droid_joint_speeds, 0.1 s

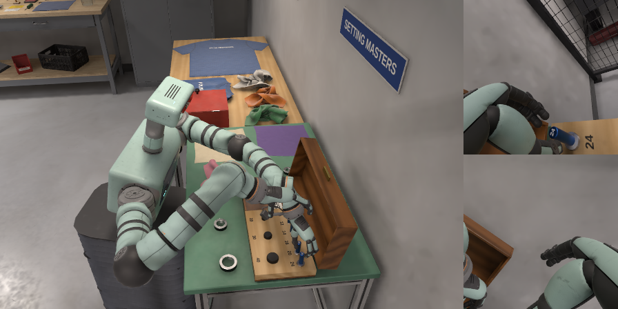R joints 109 94 -55 107 -117 81 -159, 563 -281 1164, 30 16 -94, 95 5 31, 81, tips 13 -10 103, 18 89 104, 3 90 105. L joints 115 1 -63 39 89 -74 48, 614 -221 949, 2 -2 -100, -80 60 -2, 28, tips 13 -19 105, 18 -60 105, 3 -59 105. Torso joints 143. Base. Camera 539 -955 1847, -14 79 -60, 99 16 -2

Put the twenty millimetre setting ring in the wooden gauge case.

[0.00, 0.00, 0.00, 0.00, 0.00, 0.00, 0.00, 0.00, 0.000, 0.000, 0.000, 0.000, 0.000, 0.000, 0.000, 0.000, 0.000, 0.00, 0.00, 0.00, 0.00, 0.00, 0.00, 0.00, 0.64, 0.000, 0.000, 0.000, 0.000, 0.000, 0.000, 0.000, 0.000, 0.000, 0.000, 0.000, 0.000, 0.00]
